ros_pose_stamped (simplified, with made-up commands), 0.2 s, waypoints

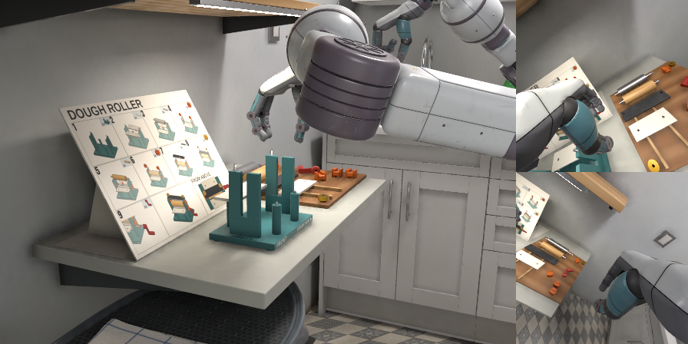R 600 -348 1192, 0 0 -100, 100 0 0, 9, tips 21 37 153, 23 79 155, 9 55 93. L 736 84 1045, 1 -3 -100, -100 -1 -1, 59, tips 21 -18 153, 30 -98 154, 5 -98 154. Base. Camera 235 1229 1249, 43 -87 -23, -90 -44 0
right_pose: {position: {x: 0.6000, y: -0.3480, z: 1.1922}, orientation: {x: -0.707, y: -0.707, z: 0.000, w: 0.000}}
right_gripper: {position: 0.0093}
right_thumb: {thumb_x: 0.0211, thumb_y: 0.0370, thumb_z: 0.1530}
right_index: {index_x: 0.0232, index_y: 0.0790, index_z: 0.1549}
right_middle: {middle_x: 0.0087, middle_y: 0.0545, middle_z: 0.0930}
left_pose: {position: {x: 0.7364, y: 0.0841, z: 1.0454}, orientation: {x: 0.709, y: -0.705, z: 0.016, w: 0.007}}
left_gripper: {position: 0.0593}
left_thumb: {thumb_x: 0.0209, thumb_y: -0.0179, thumb_z: 0.1529}
left_index: {index_x: 0.0295, index_y: -0.0976, index_z: 0.1543}
left_middle: {middle_x: 0.0053, middle_y: -0.0977, middle_z: 0.1544}
base: {forward: 0.0000, left: 0.0000, turn_left: 0.000}

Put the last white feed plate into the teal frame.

right_pose: {position: {x: 0.6000, y: -0.3479, z: 1.1914}, orientation: {x: -0.707, y: -0.707, z: 0.000, w: 0.000}}
right_gripper: {position: 0.0092}
right_thumb: {thumb_x: 0.0211, thumb_y: 0.0372, thumb_z: 0.1531}
right_index: {index_x: 0.0227, index_y: 0.0795, index_z: 0.1545}
right_middle: {middle_x: 0.0086, middle_y: 0.0545, middle_z: 0.0922}
left_pose: {position: {x: 0.7314, y: 0.0330, z: 1.0104}, orientation: {x: 0.709, y: -0.705, z: 0.008, w: 0.004}}
left_gripper: {position: 0.0589}
left_thumb: {thumb_x: 0.0211, thumb_y: -0.0178, thumb_z: 0.1530}
left_index: {index_x: 0.0295, index_y: -0.0978, index_z: 0.1543}
left_middle: {middle_x: 0.0054, middle_y: -0.0977, middle_z: 0.1543}
